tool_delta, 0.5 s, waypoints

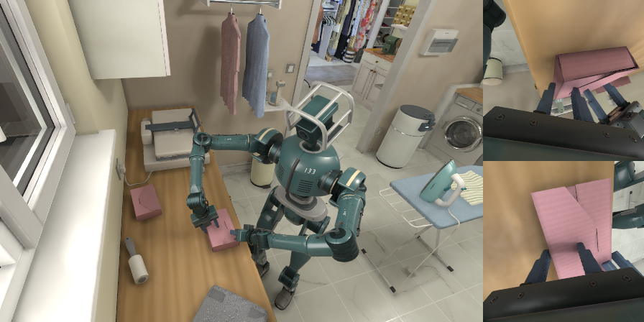R -73 972 724, 28 95 10, 89 -30 34, 50. L 44 970 703, -51 63 59, -86 -41 -31, 30. Base. Camera 1920, 4 62 79, 100 -7 0

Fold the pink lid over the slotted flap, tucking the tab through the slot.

R509502478500501500540 L492503478501501499540 B500500500
